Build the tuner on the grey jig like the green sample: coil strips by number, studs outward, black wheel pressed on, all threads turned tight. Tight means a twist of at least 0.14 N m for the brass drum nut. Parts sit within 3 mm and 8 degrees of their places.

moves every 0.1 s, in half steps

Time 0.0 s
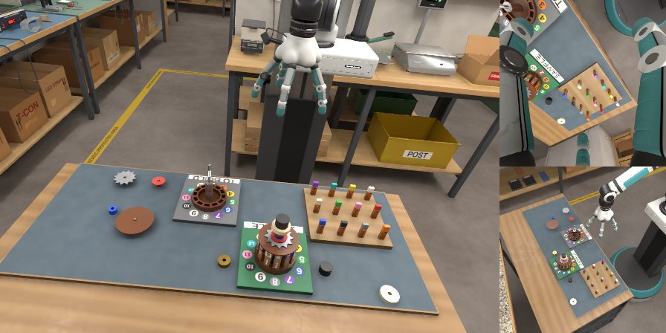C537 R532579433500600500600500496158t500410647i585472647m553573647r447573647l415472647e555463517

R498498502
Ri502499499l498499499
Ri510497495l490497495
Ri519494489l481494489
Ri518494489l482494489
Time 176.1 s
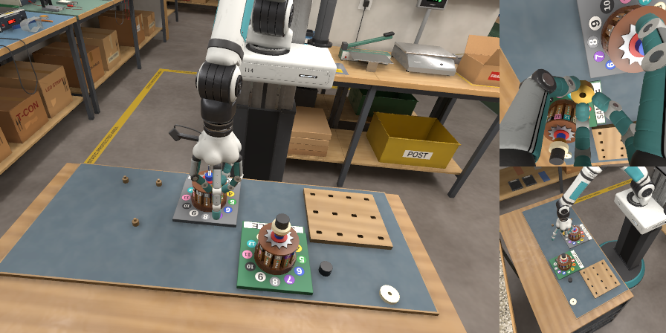C537 R490617391500600499590500544023t500481646i589471645m512516646r488516646l411471645e506480455

R471464598502456500500
R474478591502458500500
R476492575502464500500
R482502556500472500500
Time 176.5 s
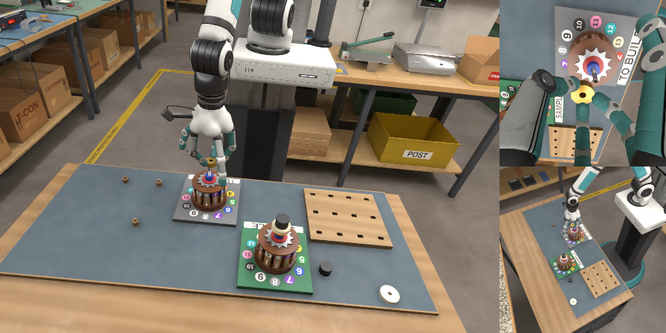C537 R485614409500600499574500567023t500481646i589471645m512516646r488516646l411471645e505471468

R490510533500484502500
R496512519502494502500
R499508508502498500500
hold
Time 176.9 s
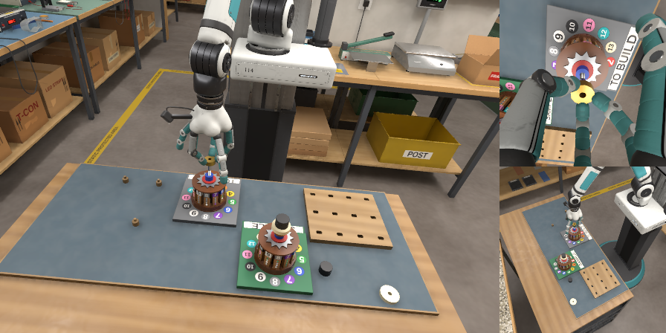C537 R484616412500600500570500571023t500481646i589471645m512516646r488516646l411471645e504471469

R498498502
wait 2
R498500500
R498502500
R498504502
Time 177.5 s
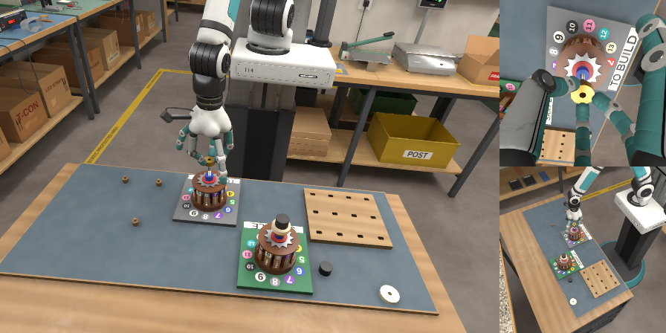C537 R483616412500600500570500571023t500481646i589471645m512516646r488516646l411471645e504471468

R500506502
R500506502
R500506502
R500506502m492492495r509491494
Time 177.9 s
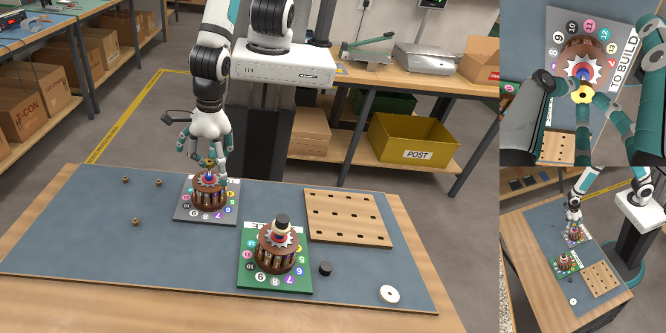C537 R483618412500600500570500571023t500481646i589471645m512516646r488516646l411471645e503472467

R500508502
R498510502
R498510502
R498508502
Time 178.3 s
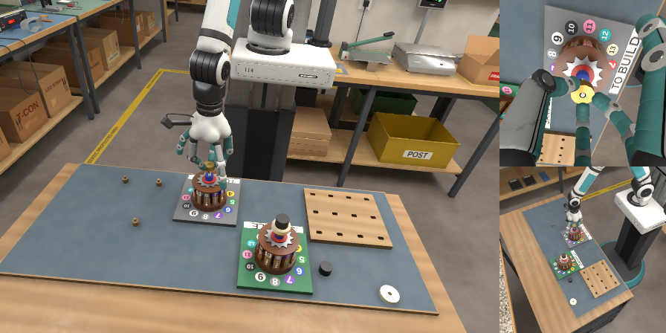C537 R483620412500600500570500571023t500481646i589471645m512516646r488516647l411471645e503473466

R500508502
R500508502
R500508502
R498508502
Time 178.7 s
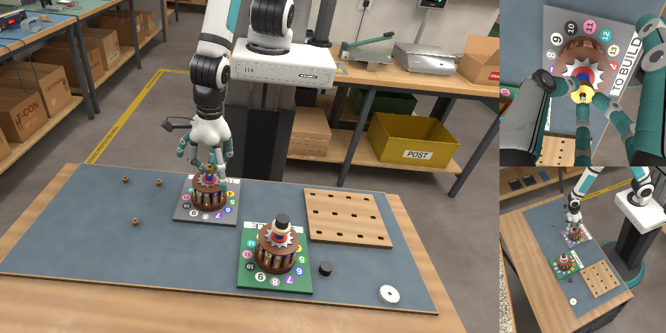C537 R484622412500600500570500571023t500481646i589471645m512516646r488516647l411471645e502474464

R498510502
R500510502
R500508502
hold
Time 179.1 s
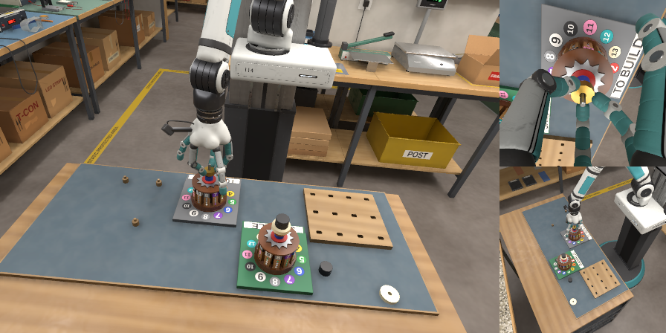C537 R484625412500600500570500571023t500481646i589471645m512516646r488516647l411471645e502475463

R498502502
hold
hold
R500502502500520500500
R500502502500546500500
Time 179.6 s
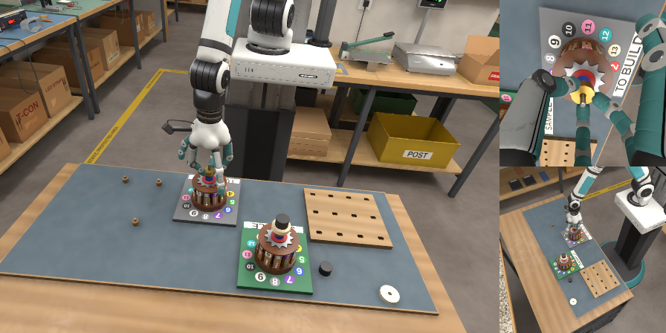C537 R484625412500600500577500564023t500481646i589471645m512516646r489516647l411471645e502475462

R498502502500572500500
R498502502500592500500
R500502502500602500500
R500502502500604500500
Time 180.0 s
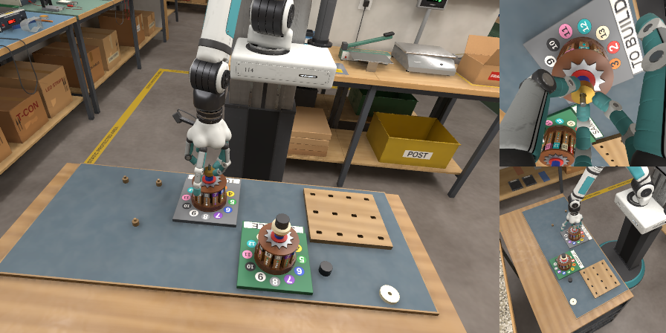C537 R484625412500600500599500512023t500481646i589471645m512516646r489516647l411471645e502475462

R500502502500604500500
R500502502500604500500
R500502502500604500500
R500502502500604500500
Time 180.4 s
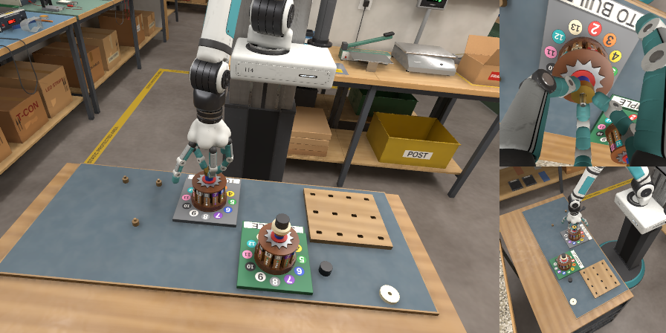C537 R484625412500600500574500432023t500481646i589471645m512516646r489516647l411471645e502475462

R500502502500604500500
R498502502500604500500
R498502502500604500500
R500502502500604500500t500511494m491492494r507490494
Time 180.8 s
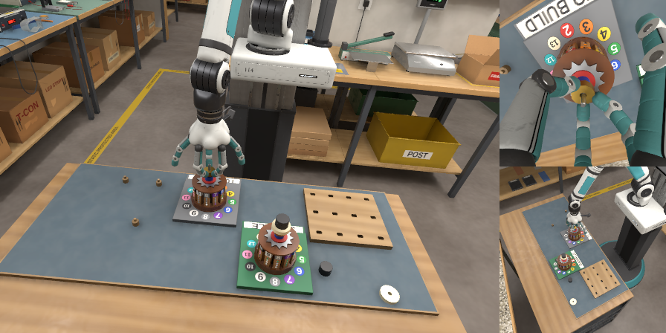C537 R484625412500600500516500401023t500481646i589471645m512516646r489516646l411471645e502475462

R500502502500604500500
R498502502500606500500
R498502502500606500500
R498502502500604500500
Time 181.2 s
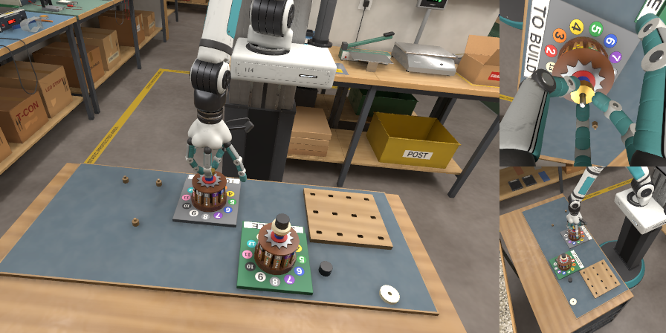C537 R484625412500600500435500424023t500481646i589471645m512516646r489516646l411471645e502475462

R498502502498604500500
R498500502498604500500
R498500502500604498500
R498502502500604498500
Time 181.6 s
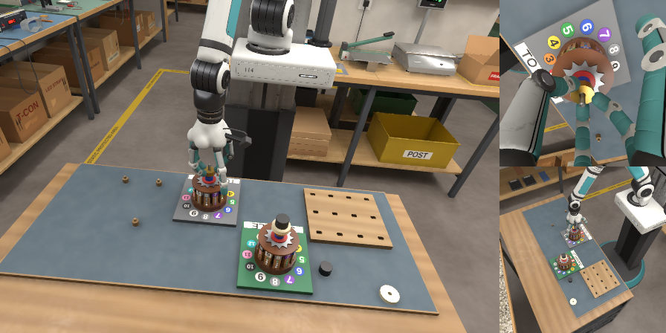C537 R484625412500600500400500491023t500481646i589471645m512516646r488516646l411471645e502476462

R498500502500602500500
R498500502500602500500
R498500502500604500500
R498500504500604500500
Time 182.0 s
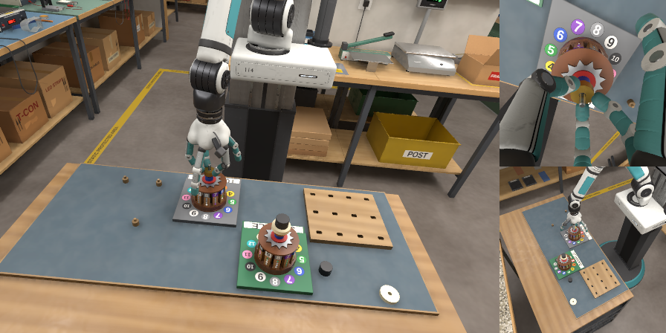C537 R484625412500600500416500554023t500481646i589471645m511516646r488516646l411471645e501476462

R500500502500602500500
R500500502500602500500
R498500502500604500500
R498500502500598500500t500509496m494494496r506493496
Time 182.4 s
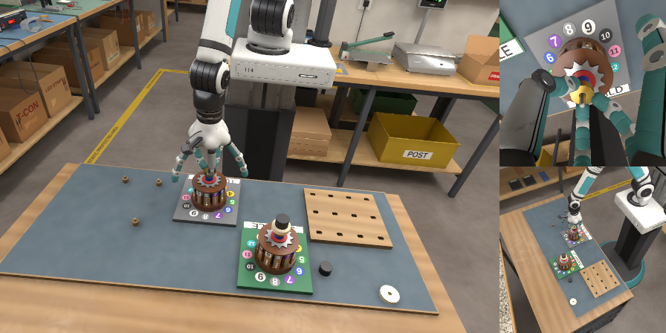C537 R484625412500600500486500599023t500481646i589471645m511516646r488516646l411471645e501476462

R500500502500572500500t500503499m498498499r502498499
R500500502500544500500t500499500m501500500r500501500
R500500502500520500500
R498502502500506500500t500499500m500501500r499500500
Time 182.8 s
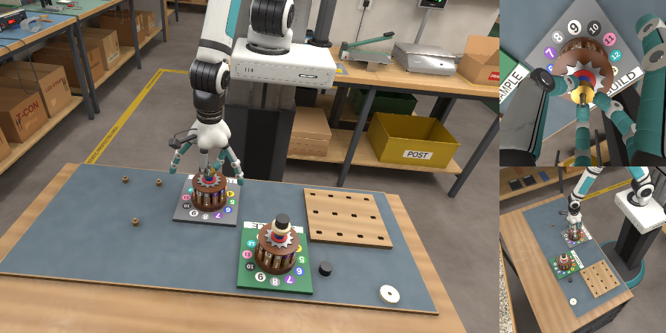C537 R484625412500600500515500599026t500479646i589471645m513517646r488517647l411471645e501476462

R498500502r499500500
Rt500497500i502500499m501503500r498502500l498499499
Rt500497499r498503499
hold
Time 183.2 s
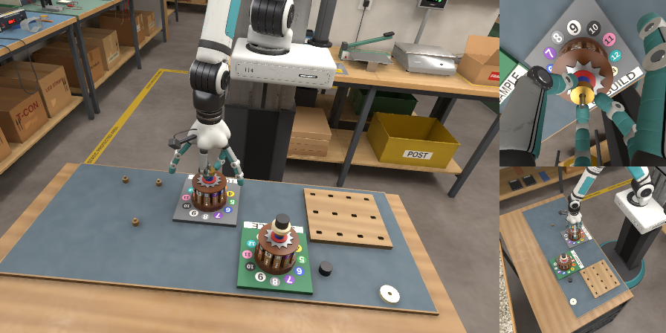C537 R483625412500600500515500599031t500477646i590471644m514519646r486519646l409471644e501476462

R500498502498486500500t500498500i511496494r499502500l490497494
R500498502498464500500i515495491l484495491
R500500502500438500500
R500500502500412500500i513496491l489496492
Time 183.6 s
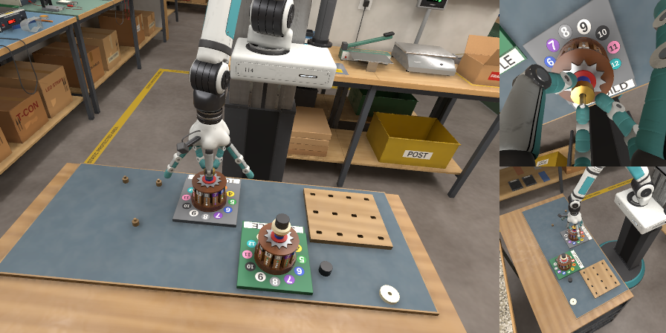C537 R484625412500600500481500598033t500475646i604466636m514520646r485521647l394466635e501476462

R498500502500398500500i509497493l493498494
R498498502500394500500i507498495l496499497
R500498502500392500500l494498494
R500498502498392500500i502499498l496499496
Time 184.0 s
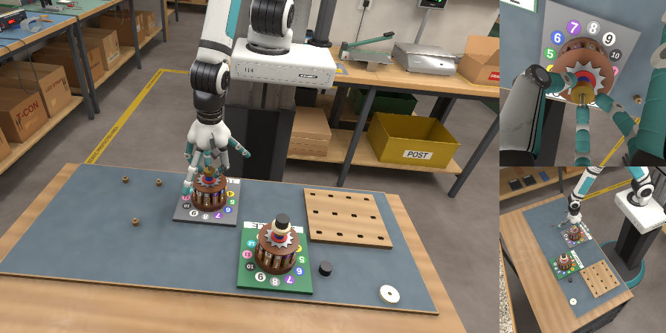C537 R484625412500600500417500555033t500475646i612464630m514520646r485521647l389464631e501476462

R498500502498394500500
R498500502500394500500
R500500502500392500500
R500498502500392500500
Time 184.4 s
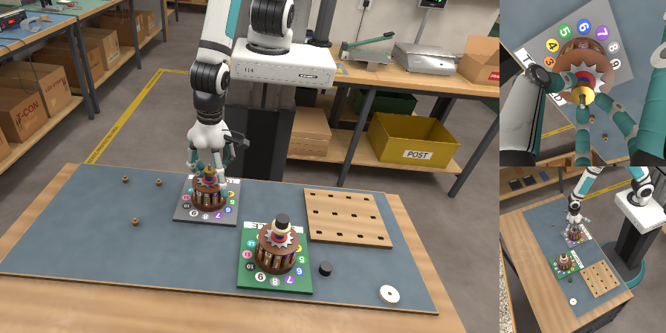C537 R484626412500600500402500479033t500475646i613463629m514520646r485521647l387464629e501476462

R498498502500394500500
R498500502500394500500
R500500502500392500500
R500498502500392500500
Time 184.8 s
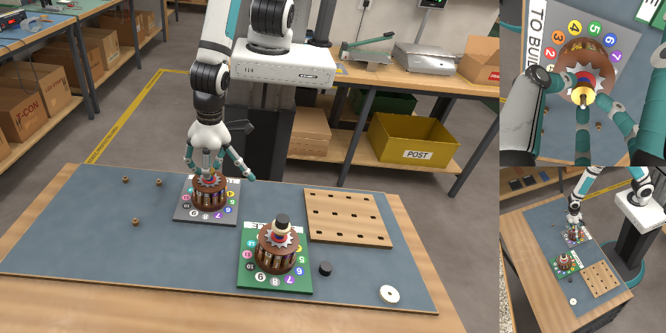C537 R484626412500600500447500415033t500475646i613463629m514520646r485521647l387464629e501476462

R500498502498394500500
R498500502498394500500
R498500502500392500500
R500500502500392502500
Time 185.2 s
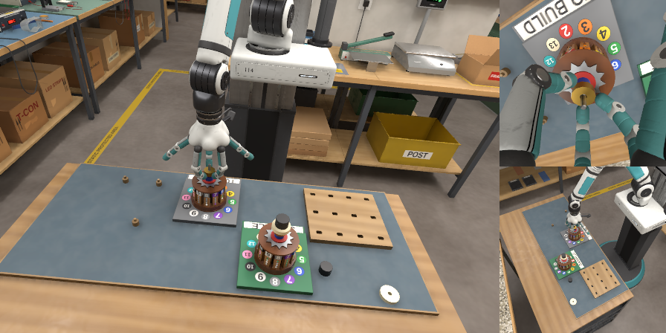C537 R483626412500600500523500403033t500475646i613463629m514520646r485521647l387464629e501476462

R500498502500394502500
R500498502500394500500
R500498502500394500500
R498500502500392500500
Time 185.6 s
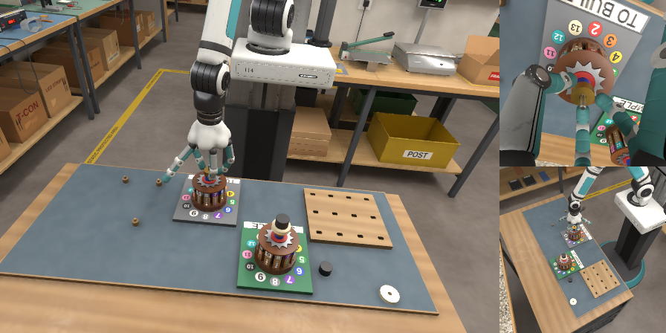C537 R484626412500600500586500448033t500475646i613463629m514520646r485521647l387464629e501476462

R498500502500392500500
R500498502500394500500
R500498502498394500500
R500498502498392500500
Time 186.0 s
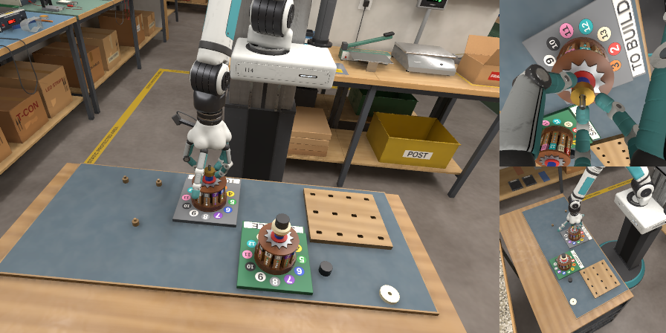C537 R484626412500600500597500525033t500475646i613463629m514520646r485521647l387464629e501476462

R498500502500392500500t500503500m498497500r502497500
R498500502500394500500t500504500r503496500
R500500502500414500500t500504500m497496500r503496500
R500498502500442500500t500504500m497496500r503496500
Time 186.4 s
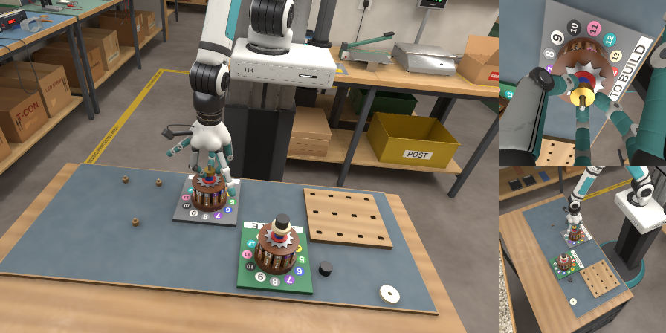C537 R484626412500600500562500578027t500479646i613463629m513517646r487518647l387464629e501476462

R500498502500470500500t500502500m497496500r500500499
Rt500502499m499498499r502498499
R498498502498498500500t500507496i498501502m497495496r505494496l504501503
Rt500509495i494502506m496493496r506492496l506501505
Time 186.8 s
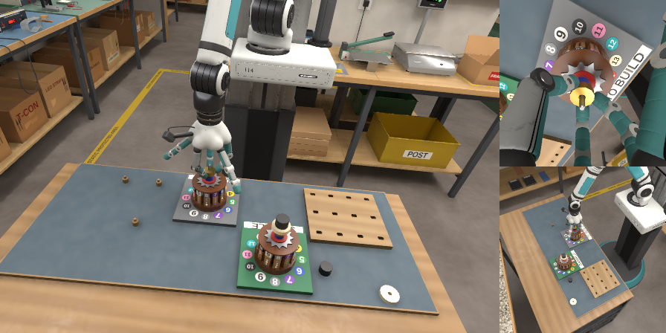C537 R484626412500600500551500586025t500479646i612463630m511516646r487517647l389464631e501476462

R500498500500500500500i493503506l506502505
Rt500509496i493503506l506502505
Ri493502505m496493496l506502505
R498498502500514500500l506502504
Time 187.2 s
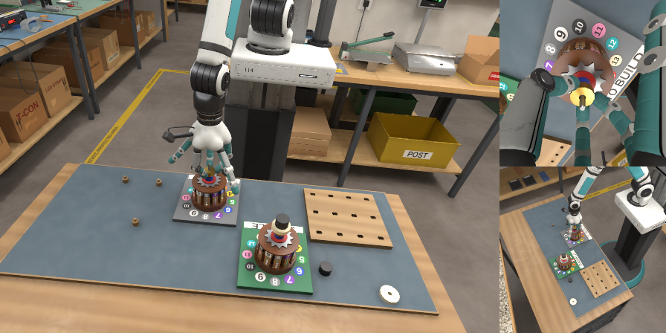C537 R484626412500600500552500585024t500480646i600468640m511516646r488517647l396466636e501476462

R498498502500536500500i499500501r505492496l506502504
R500498502500564500500l506502504
R500498502500588500500m495494496l507502504
R498498502500602500500i502500499m494494496r504491496l507502504
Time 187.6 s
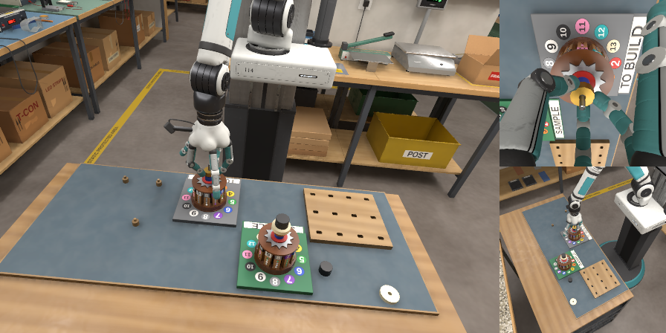C537 R484626412500600500588500548024t500480646i599468641m512515646r489517647l404469641e501476462

R498498502500606500500t500510494m493493495r504490495l507502504
R498498502500608500500t500512494m493492495r505489494l505502503
R498498502500608500500m493491494r506488494l504501502
R498498502500608500500
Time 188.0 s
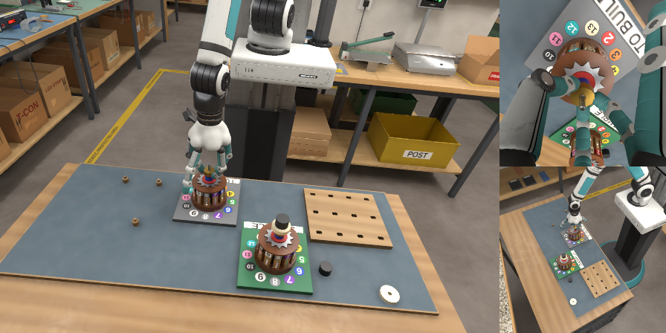C537 R484626412500600500596500470023t500481646i600468640m512515646r488517647l410471644e501476462

R498498502500606500500
R498498502500606500500
R498498502500608500500
R498498502500608500500
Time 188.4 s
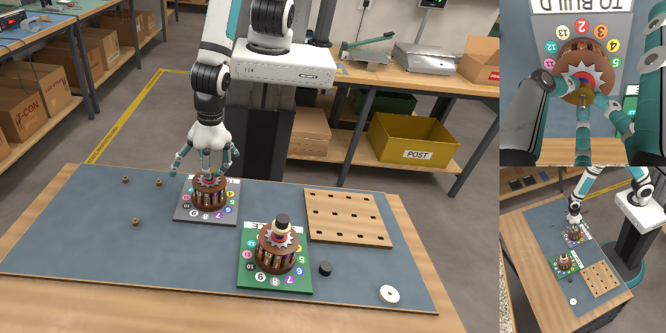C537 R484626412500600500546500411023t500480646i600468640m512515646r489517647l410471645e501476462

R498498502500606500500
R498498502500606500500m491492494r505489494
R498498502500608498500
R500498502500608498500
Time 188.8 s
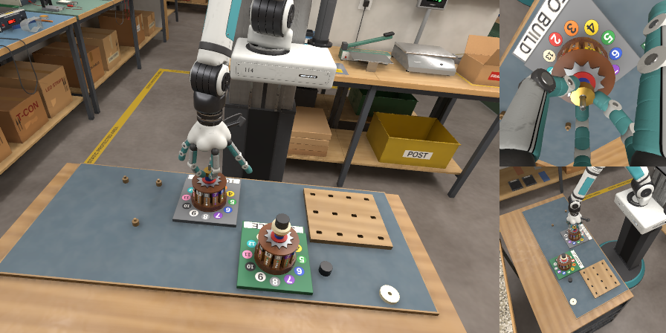C537 R484626412500600500468500405023t500480646i600468640m512515646r488515646l410471645e501476462

R500498502500608500500
R498498502500608500500
R498498502500606500500
R498498502500606500500r507492495
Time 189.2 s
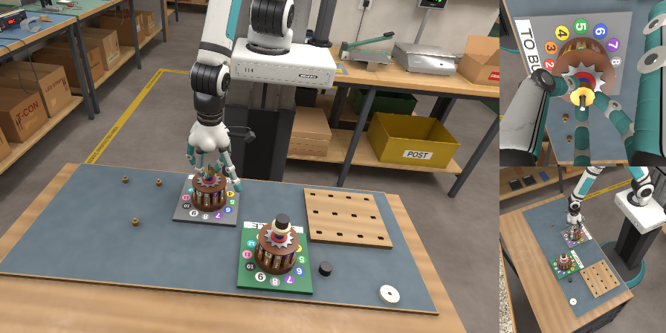C537 R484626412500600500410500456023t500480646i600468640m512515646r487515646l410471645e501476462

R500498502500608500500
R500498502500608500500
R498498502498608500500
R498498502498608500500m490493494
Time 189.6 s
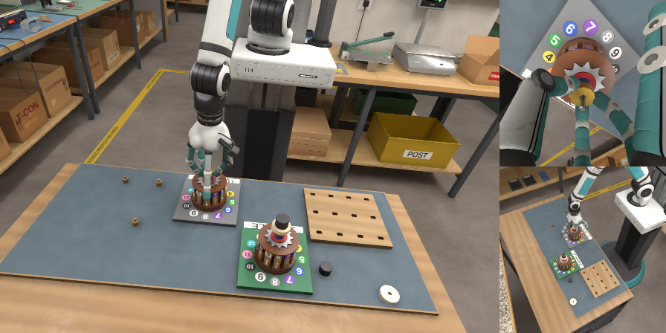C537 R484626412500600500403500525023t500480646i600468640m512515646r488515646l410471645e501476461

R498498502500606498500
R498498502500606498500
R500498502500608500500
R500498502500608500500
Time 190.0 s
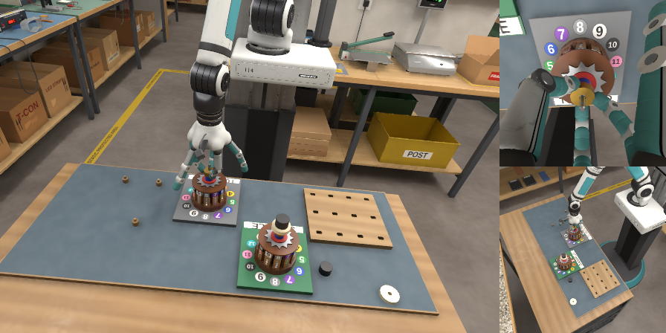C537 R484626412500600500459500591023t500481646i600468640m512515646r487515647l410471645e501476462

R500498502500606500500t500511494r508492495
R498498502500588500500t500505498m496497498r504496498
R498498502500558500500t500499500m500499500r500499500
R500498502500530500500m500501500r499500500
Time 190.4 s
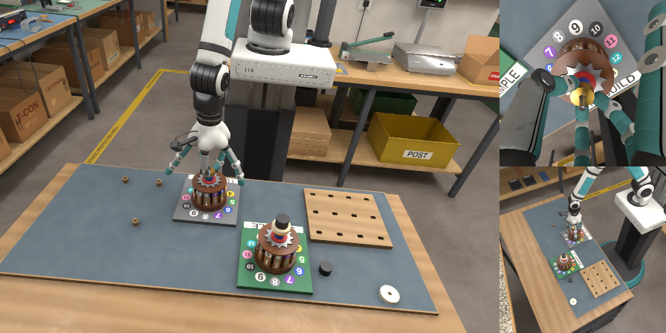C537 R484626412500600500513500599025t500479647i600468640m513516647r487516647l410471645e501476462

Rm500501500r499500500
Rt500499499r499501499
R498500502500500500500m501501499r499502499
Rt500496499m502503499r498503499
Rt500497500
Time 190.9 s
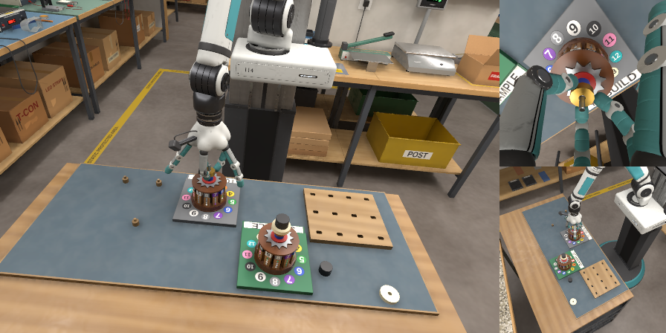C537 R483626412500600500515500599030t500476645i600468640m514518646r485518646l410471645e501476461

R500498502500486500500t500498501i505498496l491497495
R500498502500464500500i506498495m501502501r500501501l487496492
R500498502500436500500i506498495l487496492
R500498502498412500500i508497493r501501500l488496492
